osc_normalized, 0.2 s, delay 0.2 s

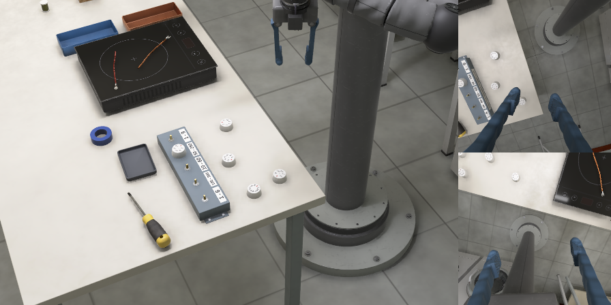R 327 -94 345, 0 0 -100, 11 -99 0, 124. L 441 142 279, -4 -4 -100, -72 70 0, 52. Camera 1427 1086 1327, -45 -55 -71, -75 66 -4

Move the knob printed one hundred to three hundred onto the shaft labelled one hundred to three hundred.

[0.000, 0.000, 0.000, 0.000, 0.000, 0.000, -1.00, 0.165, -0.093, -0.097, -0.034, 0.007, 0.429, 0.15]
